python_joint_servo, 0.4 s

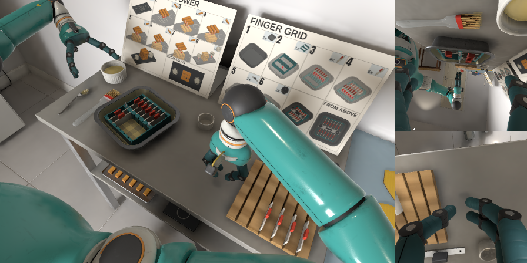R joints 107 112 -55 132 117 -93 -23, 358 -326 88, 1 2 -100, 30 95 3, 13, tips 0 -16 145, 12 14 147, -12 15 147. L joints 119 50 -84 28 -21 112 -7, 604 164 123, -41 -77 -49, 90 -44 -5, 126, tips 0 75 146, 12 -73 146, -12 -73 146. Torso joints 340. Camera 68 -328 594, 61 15 -78, 29 -96 4
right.servo_j([1.866, 1.956, -0.968, 2.298, 2.035, -1.626, -0.394])
right.gripper.move(0.013)
right.move_thumb(0.000, -0.016, 0.145)
right.move_index(0.012, 0.014, 0.147)
right.move_middle(-0.012, 0.015, 0.147)
left.servo_j([2.080, 0.881, -1.466, 0.495, -0.366, 1.950, -0.118])
left.gripper.move(0.126)
left.move_thumb(0.000, 0.075, 0.146)
left.move_index(0.012, -0.073, 0.146)
left.move_middle(-0.012, -0.073, 0.146)
torso.move(0.340)

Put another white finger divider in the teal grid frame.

right.servo_j([1.889, 2.307, -1.169, 2.231, 2.020, -1.583, -0.886])
right.move_index(0.012, 0.015, 0.147)
left.servo_j([2.082, 0.880, -1.467, 0.493, -0.366, 1.951, -0.118])
